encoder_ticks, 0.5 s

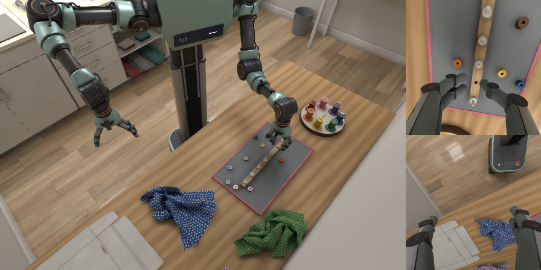R joints -19 110 112 -78 65 112, 415 -457 271, 0 0 -100, 0 100 0, 126, tips 0 -75 146, 12 74 147, -12 74 147. L joints 27 -6 77 -8 -100 31, 573 199 80, 6 4 -100, -86 -50 -8, 22, tips 0 20 146, 12 -19 147, -12 -19 146. Torso joints 808. Base. Camera 1097 -336 1056, -57 19 -80, 36 93 -3
1836,3304,3318,1161,2791,3326,126,0,-75,146,12,74,147,-12,74,147,2358,1977,2921,1957,908,2402,22,0,20,146,12,-19,147,-12,-19,146,808,0,0,2048

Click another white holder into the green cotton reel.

1836,3304,3319,1161,2790,3327,126,0,-75,146,12,74,147,-12,74,147,2366,1935,2892,1919,928,2417,22,0,20,146,12,-19,147,-12,-19,147,808,0,0,2048
